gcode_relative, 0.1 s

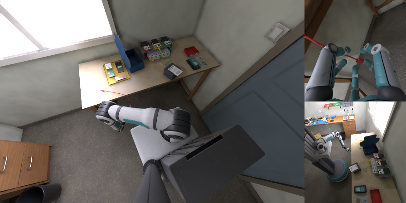R 496 171 621, 69 -63 -34, -7 41 -91, 51, tips 0 -33 147, 31 -10 147, 20 27 147, -19 27 147, -31 -10 147. Base. Camera -1 161 1610, 42 -21 -89, -44 -90 0

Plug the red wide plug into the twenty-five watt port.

G91 G1 X0.8 Y0.1 Z-0.8 A0.0 B0.0 C0.0 S50.3
